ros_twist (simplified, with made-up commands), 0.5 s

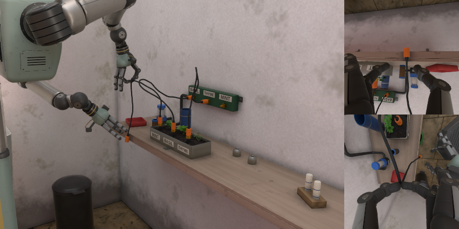R 543 161 1086, 27 1 -96, -96 -10 -27, 0, tips 0 -11 129, 23 78 145, 0 6 132, -23 78 145. L 453 139 866, 73 -13 -67, 17 98 0, 53, tips 0 36 145, 23 -99 132, 0 -35 146, -23 -99 132. Base. Camera -208 -1298 1349, 54 80 -25, 83 -56 1

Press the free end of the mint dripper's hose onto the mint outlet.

right_twist: {linear: {x: 0.000, y: 0.000, z: 0.000}, angular: {x: 0.00, y: 0.00, z: 0.00}}
right_gripper: {position: 0.000}
right_thumb: {thumb_x: 0.000, thumb_y: 0.000, thumb_z: 0.000}
right_index: {index_x: 0.000, index_y: 0.000, index_z: 0.000}
right_middle: {middle_x: 0.000, middle_y: 0.000, middle_z: 0.000}
right_ring: {ring_x: 0.000, ring_y: 0.000, ring_z: 0.000}
left_twist: {linear: {x: 0.018, y: 0.003, z: -0.037}, angular: {x: 0.00, y: 0.16, z: 0.12}}
left_gripper: {position: 0.044}
left_thumb: {thumb_x: 0.000, thumb_y: -0.012, thumb_z: 0.000}
left_index: {index_x: 0.000, index_y: 0.000, index_z: 0.000}
left_middle: {middle_x: 0.000, middle_y: 0.011, middle_z: 0.000}
left_ring: {ring_x: 0.000, ring_y: 0.000, ring_z: 0.000}
cmd_vel: {linear: {x: 0.000, y: 0.000}, angular: {z: 0.000}}
